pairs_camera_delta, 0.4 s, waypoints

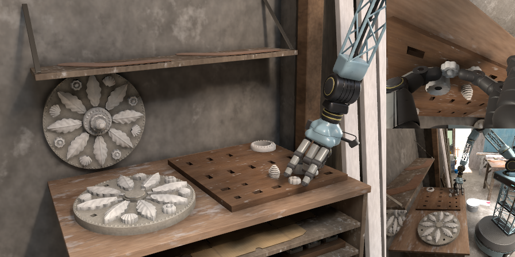R 379 135 1317, -22 91 35, -64 14 -76, 30, tips 0 -29 158, 30 114 166, 0 24 160, -30 112 167. Base. Camera 541, -5 -96 -27

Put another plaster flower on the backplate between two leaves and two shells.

position x=-1 y=-13 z=-3 rotation rx=-0.1 ry=+0.0 rz=+0.0 grip=-15 thumb thumb_x=+0 thumb_y=+7 thumb_z=-2 index index_x=+0 index_y=-13 index_z=+8 middle middle_x=+0 middle_y=-9 middle_z=-4 ring ring_x=+0 ring_y=-11 ring_z=+6 | base forward=+0 left=+0 turn_left=+0.0
